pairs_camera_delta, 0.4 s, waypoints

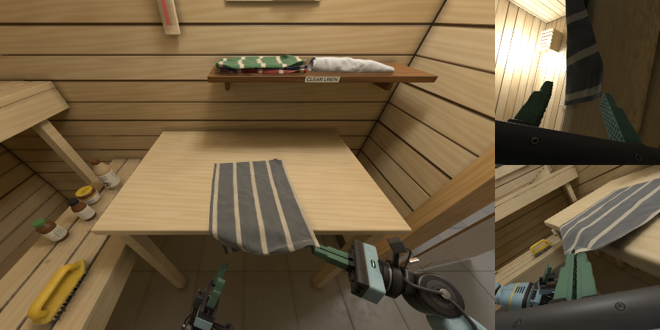R 179 214 413, -90 -22 38, 44 -42 80, 2. L -75 326 490, 41 -91 -3, 0 -3 100, 63. Base. Head 0 42. Camera 1261, 0 -74 -67

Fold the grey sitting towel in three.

R: position x=+0 y=+0 z=+0 rotation rx=+0.1 ry=+0.0 rz=+0.0 grip=-1 | L: position x=+5 y=-24 z=+26 | base forward=+0 left=+0 turn_left=+0.0 | head pan=-0.1 tilt=+0.0
